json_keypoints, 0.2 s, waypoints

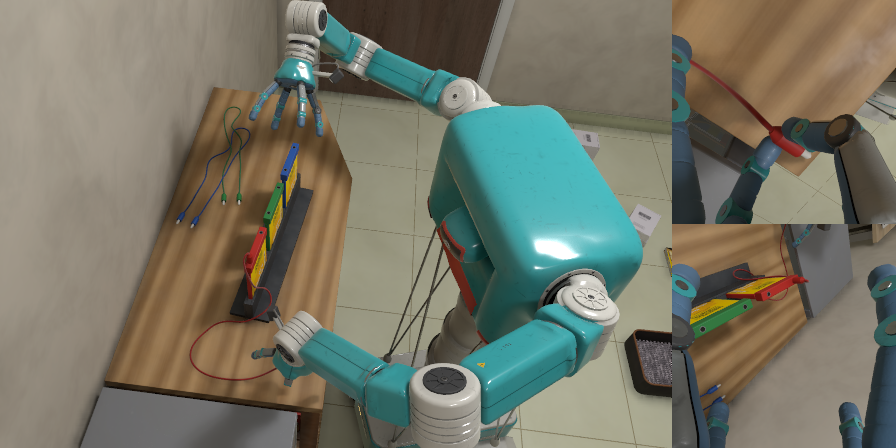R 437 -256 351, 30 70 -64, 92 -4 39, 126, tips 0 -73 123, 72 0 123, 0 72 123, -72 0 123. L 490 136 72, 1 -24 -97, -42 -88 22, 6, tips 0 8 121, 77 0 121, 0 -11 122, -78 0 121. Base. Camera 588 669 1196, -18 -60 -78, -98 21 6
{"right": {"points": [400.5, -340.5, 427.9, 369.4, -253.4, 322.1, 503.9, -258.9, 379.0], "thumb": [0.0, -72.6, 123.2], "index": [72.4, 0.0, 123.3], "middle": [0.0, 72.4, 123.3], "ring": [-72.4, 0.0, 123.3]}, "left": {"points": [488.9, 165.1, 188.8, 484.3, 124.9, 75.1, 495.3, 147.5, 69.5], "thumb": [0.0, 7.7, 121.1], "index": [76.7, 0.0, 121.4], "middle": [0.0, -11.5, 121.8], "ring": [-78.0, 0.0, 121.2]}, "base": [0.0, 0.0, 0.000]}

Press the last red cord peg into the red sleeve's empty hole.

{"right": {"points": [400.3, -340.3, 427.9, 369.4, -253.3, 322.0, 503.8, -258.8, 379.0]}, "left": {"points": [481.1, 175.9, 189.1, 483.8, 121.8, 81.5, 493.0, 138.4, 75.2], "thumb": [0.0, -15.9, 101.7], "index": [76.0, 0.0, 121.8], "middle": [0.0, 23.7, 91.7], "ring": [-78.3, 0.0, 121.1]}, "base": [0.0, 0.0, 0.001]}
